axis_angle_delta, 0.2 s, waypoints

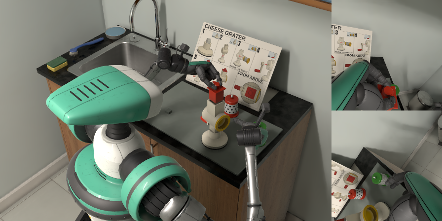R 473 -88 240, 22 91 -36, 71 -40 -58, 87, tips 15 -4 124, 24 97 126, 6 98 126, -10 40 66, -22 39 60. L 490 108 297, 22 -77 -59, -96 -28 1, 9, tips 15 -29 124, 15 -62 126, 7 -45 62, -10 -43 56, -22 -41 51. Base. Camera -317 -853 1201, 40 66 -63, 84 -54 -4

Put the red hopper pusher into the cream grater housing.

right position: 0.0 0.1 -0.1; rotation: 0.94 -0.30 0.18 0.4; gripper: 8.7; thumb: 0.1 -0.1 0.0; middle: 0.0 0.1 0.0; ring: 0.0 0.0 0.0; little: 0.0 0.0 0.0
left position: 0.0 0.0 -0.6; rotation: 0.48 0.09 -0.87 0.2; gripper: 0.0; thumb: 0.1 -0.8 -0.1; index: 0.1 0.8 -0.2; middle: 0.0 0.0 0.1; ring: 0.0 0.1 0.0; little: 0.1 0.1 0.0
base: 0.0 0.0 0.0
